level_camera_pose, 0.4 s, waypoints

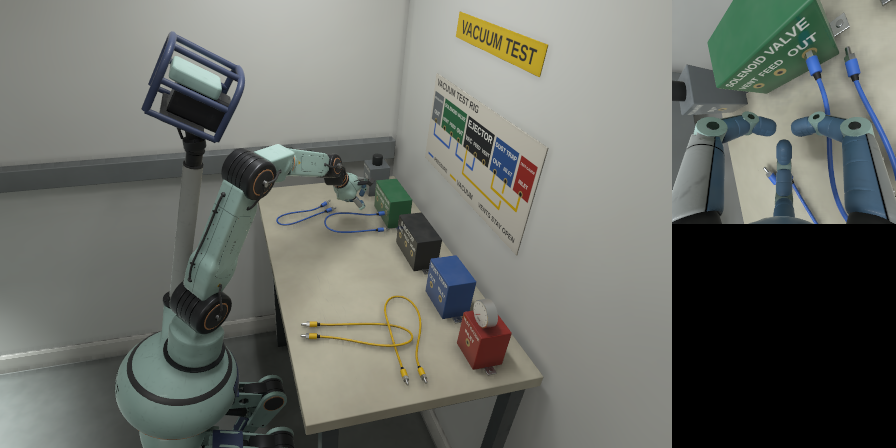R 101 823 1412, 45 75 49, -51 67 -55, 19, tips 0 -18 133, 15 9 132, -15 9 132. Base. Camera 911, 1 55 84, 100 -2 0
R525706603545575549449567445019t500500500i500500500m500500500 B500500500

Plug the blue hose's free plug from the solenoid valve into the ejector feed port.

R528706593551575543443567452019m499500500
